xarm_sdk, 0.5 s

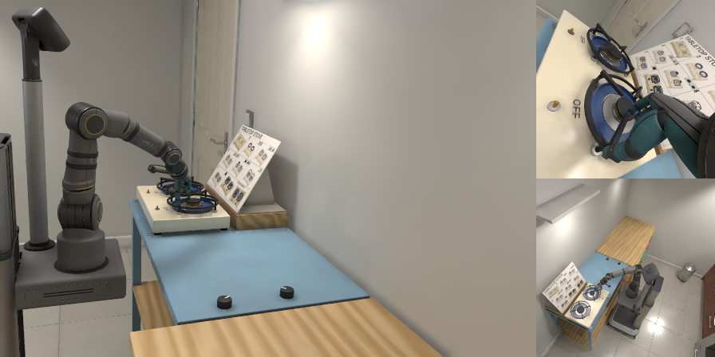R 401 213 106, 4 0 -100, 68 74 3, 41, tips 14 3 105, 13 76 106, 5 38 53. Base. Camera 44 -1400 605, 37 90 -24, 93 -37 7
arm.set_servo_cartesian([401.4, 212.8, 106.5, 178.3, 1.7, 137.3])
arm.set_gripper_position(434)
arm.move_thumb(14.0, 3.3, 104.7)
arm.move_index(12.8, 76.3, 106.1)
arm.move_middle(5.1, 37.8, 52.5)
base.move(0.0, 0.0, 0.0)

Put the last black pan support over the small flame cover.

arm.set_servo_cartesian([401.6, 212.9, 103.9, 178.4, 1.7, 137.2])
arm.set_gripper_position(442)
arm.move_thumb(13.3, 2.1, 104.6)
arm.move_index(12.7, 77.4, 106.1)
base.move(0.0, -0.2, 0.0)
